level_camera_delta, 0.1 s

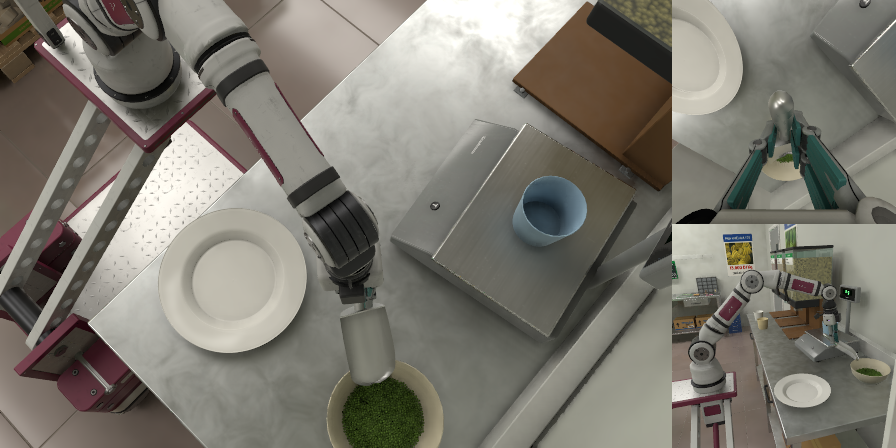R 32 905 186, 11 99 -9, 99 -10 8, 17. Camera 1115, 0 95 31, 100 0 0

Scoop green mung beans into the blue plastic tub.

R499498495500497499483
